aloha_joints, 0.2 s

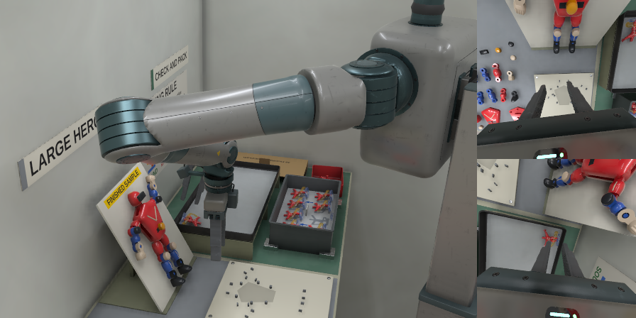R joints 56 5 -73 87 -136 90 -44, 609 99 153, 22 11 -97, 87 44 24, 29. L joints 86 52 -124 133 -119 66 -63, 394 259 151, 0 0 -100, 47 -89 0, 54. Torso joints 887. Base. Camera -278 1175 907, 51 -75 -41, -82 -57 2
[1.499, 0.901, -2.162, 2.329, -2.085, 1.152, -1.103, 0.42, 0.969, 0.084, -1.268, 1.521, -2.375, 1.575, -0.769, 0.23, 0.887, 0.000, 0.000, 0.000]

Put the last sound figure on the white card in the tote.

[1.500, 0.901, -2.162, 2.329, -2.085, 1.152, -1.103, 0.42, 0.960, 0.072, -1.278, 1.492, -2.387, 1.552, -0.774, 0.23, 0.887, 0.000, 0.000, 0.000]
